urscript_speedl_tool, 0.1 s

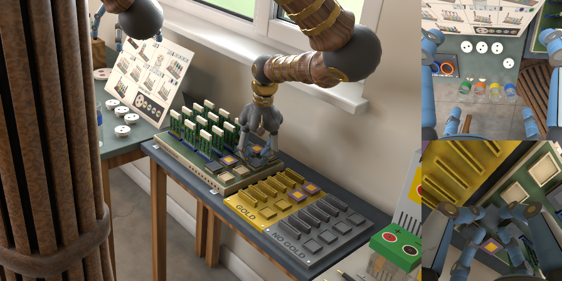R 179 751 1212, 0 100 0, -62 0 78, 40, tips 0 -30 179, 30 0 179, 0 30 179, -30 0 179. L -259 494 1533, 0 100 3, 100 0 -7, 195, tips 0 110 179, 110 0 179, 0 -110 179, -110 0 179. Base. Camera 791, 2 50 86, 100 -5 0

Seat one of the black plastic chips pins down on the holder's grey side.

speedl(in_tool([-0.003, 0.002, 0.028, 0.00, 0.00, 0.00]), a=5) # right
rq_move(203) # right
set_thumb([0.000, 0.000, 0.000]) # right
set_index([0.000, 0.000, 0.000]) # right
set_middle([0.000, 0.000, 0.000]) # right
set_ring([0.000, 0.000, 0.000]) # right
speedl(in_tool([0.000, 0.000, 0.000, 0.00, 0.00, 0.00]), a=5) # left
rq_move(0) # left
set_thumb([0.000, 0.000, 0.000]) # left
set_index([0.000, 0.000, 0.000]) # left
set_middle([0.000, 0.000, 0.000]) # left
set_ring([0.000, 0.000, 0.000]) # left
set_base([0.000, 0.000, 0.00])
